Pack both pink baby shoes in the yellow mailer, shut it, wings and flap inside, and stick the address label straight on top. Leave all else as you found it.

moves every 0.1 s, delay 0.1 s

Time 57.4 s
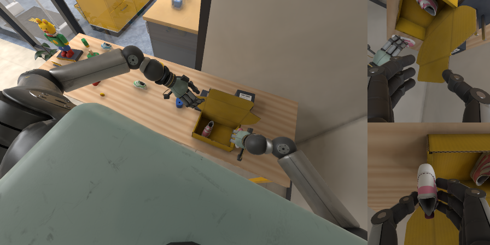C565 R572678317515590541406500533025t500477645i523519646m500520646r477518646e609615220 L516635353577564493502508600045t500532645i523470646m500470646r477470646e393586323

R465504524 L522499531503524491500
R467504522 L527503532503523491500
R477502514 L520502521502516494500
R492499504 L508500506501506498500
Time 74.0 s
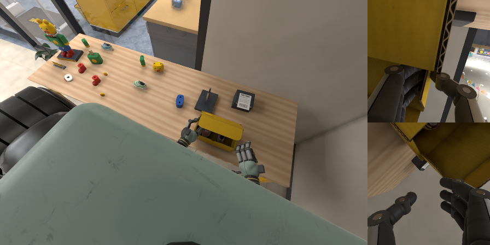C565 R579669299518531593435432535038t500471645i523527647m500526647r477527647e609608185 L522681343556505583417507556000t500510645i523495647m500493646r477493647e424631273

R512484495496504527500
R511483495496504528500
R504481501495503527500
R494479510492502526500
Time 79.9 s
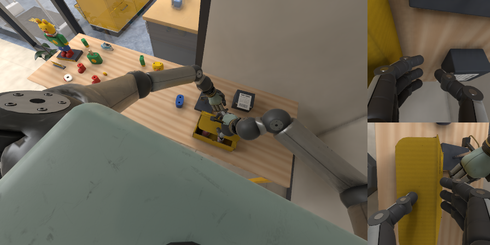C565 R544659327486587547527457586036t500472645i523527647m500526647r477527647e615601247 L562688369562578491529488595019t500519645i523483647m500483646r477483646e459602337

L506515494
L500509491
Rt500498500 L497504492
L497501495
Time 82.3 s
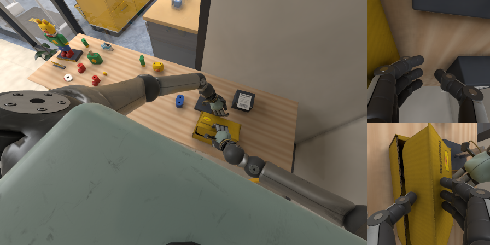C565 R542679322492573568529437572038t500471645i523527647m500527647r477529647e615608231 L565696366562578491529488595019t500519645i523483647m500483646r477483646e465603335

R501510497509503499500t500502500
R501508498508503499500r500496499
R501505499e494504503
Rr500495499
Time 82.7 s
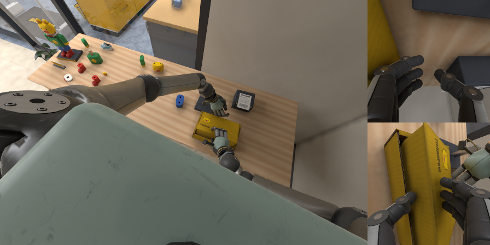C565 R542683321496564576530428563039t500470645i523527647m500527647r477529647e611612230 L565696366562578491529488595019t500519645i523483647m500483646r477483646e465603335

Rt500503499
Rr500495499
Rr500494499
R500499500499500500500t500504499
R500495497493498501500
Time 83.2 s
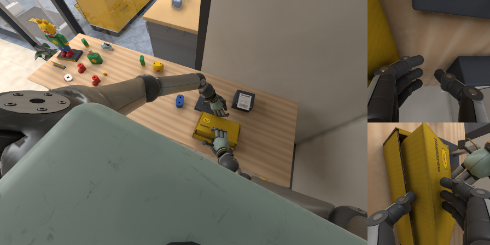C565 R542684321496564577530427562039t500470645i523527647m500527647r477529647e611612231 L565696366562578491529488595019t500519645i523483647m500483646r477483646e465603335

R500492495487496503500r500493499
R499490494485496503500
R500491493485496502500t500504500r500493498 Li500499500
R500499493489497502500t500501500r500495498 Li500501500
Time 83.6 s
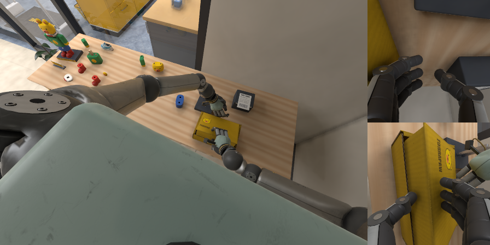C565 R542682319491575566529439573037t500472644i523527647m500527647r477527647e615607230 L564696365561578490529489595019t500519645i523481647m500483646r477483646e465603335

R500508495493498501500t500499501 Li500502500
R499516495r500497499
R499520496t500498500
R499520497r500498500e495504504
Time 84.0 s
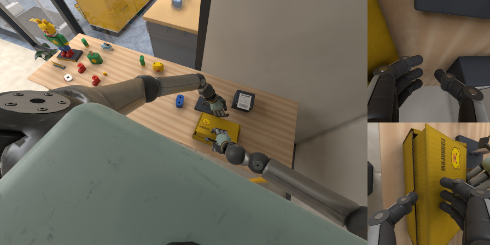C565 R542686316488582556527448581036t500472645i523527647m500527647r477525646e615608230 L565696365562578491529488595019t500519645i523482647m500483646r477483646e465604335

R499516498t500499500 Li500501500
R499513499r500499501
R499510499r500500501
R499506499r500500501
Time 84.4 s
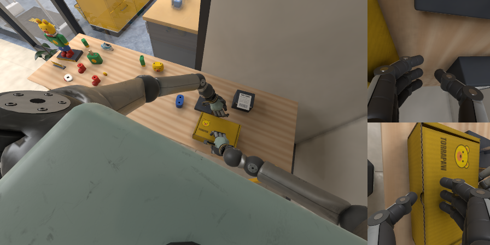C565 R542692316488582557527448581037t500472645i523527647m500527647r477525645e614609231 L564696365562578491529488595019t500519645i523483647m500483646r477483646e465603335

hold
Rr500498501
Rr500498502
R500501500t500498500i500503500m500503500r500500502 L500495501
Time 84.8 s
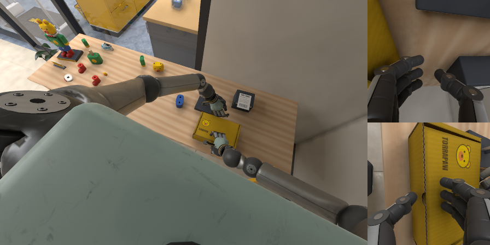C565 R542692316489581557527447580037t500471645i523527647m500527647r477527645e614609232 L565696366562578491529488595019t500519645i523483647m500483646r477483646e465603335

R500486500t500496500i500504500m500504500r500503502 L501478504
R503469504m500504500 L500463510502500502500
R514457515503502497500r500503500e513486504 L492462519505500510500
R524456525507504494500e513484507 L483468524508499518500
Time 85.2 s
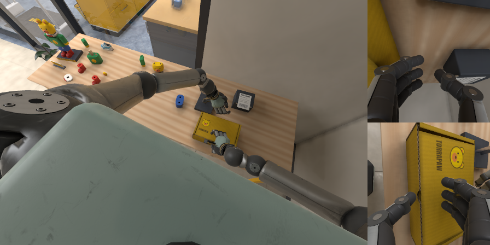C566 R543686316488582557527448581043t500469645i523530647m500530647r477529647e615607230 L565688368561579492529487595019t500519645i523483647m500483646r477483646e461601337

R529461529508504493500r500501499e510485507 L478472520510499521500
R531467530508505493500e508487508 L474473512511499522500
R530476530509505493500e506489509 L469474501511499522500
R530483530509505492500e504491511 L464473491510499521500
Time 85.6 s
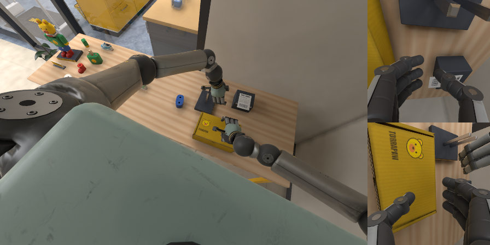C566 R555669329500576566527437573045t500468645i523531647m500531647r477531647e620601233 L555675376536593505532483593019t500519645i523483647m500483646r477483646e463589344

R530491530509504492500e502492513 L459473480509499518500e496483509
R530498530509504492500e499495515 L461476476507500514500e493479511
R530505530509505492500e495498517 L475486484503500508500e498484507
R530513530509505492500e491502520 Le503493502
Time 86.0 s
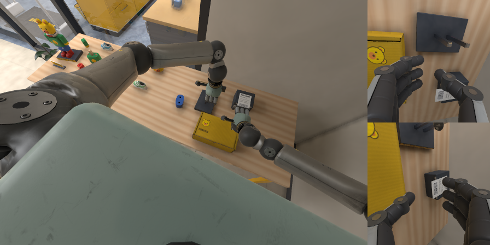C565 R569664343513565575523425562045t500468645i523531647m500531647r477531646e621597239 L539664370511598518536479591019t500519645i523483647m500483646r477483646e459581349

R531521530509505492500e486507521
R530528530508504493500e481512520
R530534530506503495500e477514520
R527536526503502497500
